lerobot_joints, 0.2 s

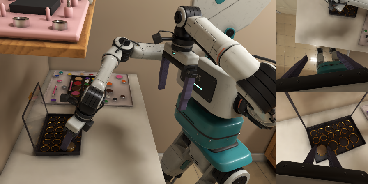R joints 98 6 -112 65 -97 79 104, 611 -92 30, 29 -27 -92, -68 -73 0, 42. L joints 126 25 -79 109 -50 101 -89, 291 64 293, 0 0 -100, 0 -100 0, 128. Torso joints 302. Base. Camera 713 643 683, -40 -78 -49, -91 40 11
{"right_j1.pos": 97.8, "right_j2.pos": 5.7, "right_j3.pos": -111.6, "right_j4.pos": 65.4, "right_j5.pos": -97.1, "right_j6.pos": 79.4, "right_j7.pos": 104.0, "right_grip.pos": 33, "left_j1.pos": 126.0, "left_j2.pos": 25.3, "left_j3.pos": -79.5, "left_j4.pos": 109.2, "left_j5.pos": -49.9, "left_j6.pos": 101.4, "left_j7.pos": -88.8, "left_grip.pos": 100, "t1.pos": 302.0, "forward.pos": 0.0, "left.pos": 0.0, "turn_left.pos": 0.0}

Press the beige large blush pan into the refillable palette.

{"right_j1.pos": 97.7, "right_j2.pos": 5.7, "right_j3.pos": -111.7, "right_j4.pos": 65.4, "right_j5.pos": -97.1, "right_j6.pos": 79.3, "right_j7.pos": 104.0, "right_grip.pos": 44, "left_j1.pos": 126.0, "left_j2.pos": 25.3, "left_j3.pos": -79.5, "left_j4.pos": 109.1, "left_j5.pos": -49.9, "left_j6.pos": 101.5, "left_j7.pos": -88.8, "left_grip.pos": 100, "t1.pos": 302.1, "forward.pos": 0.0, "left.pos": -0.1, "turn_left.pos": 0.0}
